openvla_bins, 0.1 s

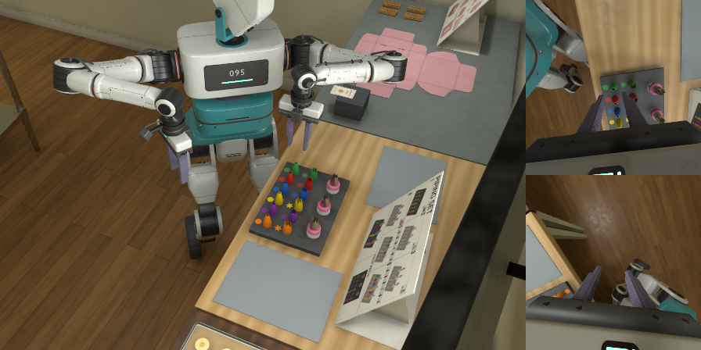R -248 -9 1473, -2 70 71, -53 -61 58, 57. L 113 -102 1609, -2 70 71, 92 29 -27, 42. Base. Camera 1223, 2 -70 -71

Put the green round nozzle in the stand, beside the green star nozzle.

done
